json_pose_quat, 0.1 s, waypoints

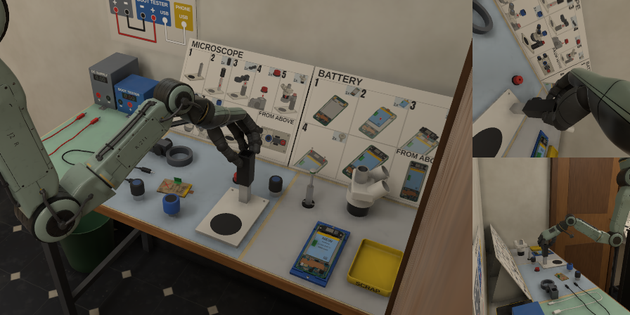R 589 -116 155, 14 -51 -85, 97 22 2, 28, tips 20 33 148, 28 80 150, 5 80 150, -16 73 145. Base. Camera -184 -715 863, 63 50 -59, 63 -77 1
{"arm": {"position": [0.589, -0.116, 0.155], "rotation": [0.223, 0.601, 0.750, -0.164], "gripper": 0.028, "thumb": [0.020, 0.033, 0.148], "index": [0.028, 0.080, 0.150], "middle": [0.005, 0.080, 0.150], "ring": [-0.016, 0.073, 0.145]}, "base": [0.000, 0.000, 0.000]}

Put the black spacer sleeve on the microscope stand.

{"arm": {"position": [0.589, -0.116, 0.111], "rotation": [0.224, 0.600, 0.751, -0.163], "gripper": 0.015, "thumb": [0.020, 0.067, 0.135], "index": [0.027, 0.056, 0.142], "middle": [0.006, 0.067, 0.145]}, "base": [0.001, 0.000, 0.000]}
